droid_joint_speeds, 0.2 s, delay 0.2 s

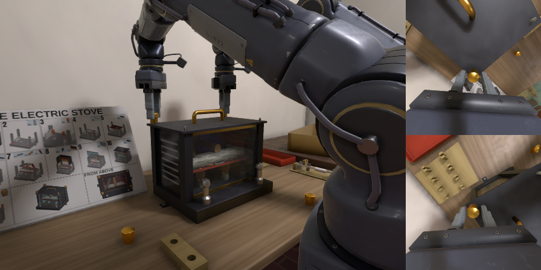R joints -29 58 -38 47 11 84 120, 623 -111 247, 0 0 -100, -90 43 0, 36. L joints 1 53 25 48 -39 89 -121, 626 171 248, 0 0 -100, -64 77 0, 36. Torso joints 489. Base. Camera -1 492 311, 77 -62 -18, -63 -78 -1

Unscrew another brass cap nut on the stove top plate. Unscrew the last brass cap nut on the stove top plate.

[-0.02, -0.01, -0.03, 0.05, 0.02, -0.04, 0.17, 1.00, 0.02, -0.01, 0.02, 0.02, -0.01, -0.01, -0.20, 1.00, 0.000, 0.000, 0.000, 0.00]
